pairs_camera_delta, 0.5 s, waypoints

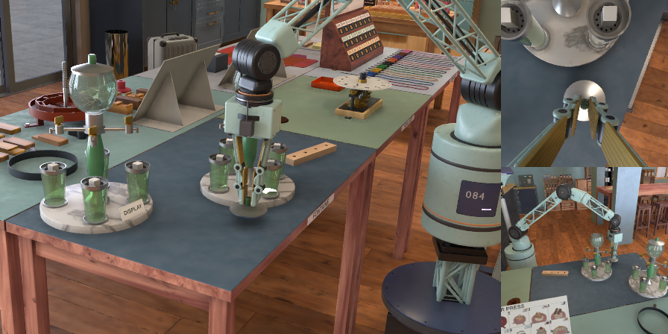R -3 68 1676, -5 93 35, 95 15 -26, 17. Camera 738, 5 -93 -36

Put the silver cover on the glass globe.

position x=+30 y=-187 z=-44 grip=-2
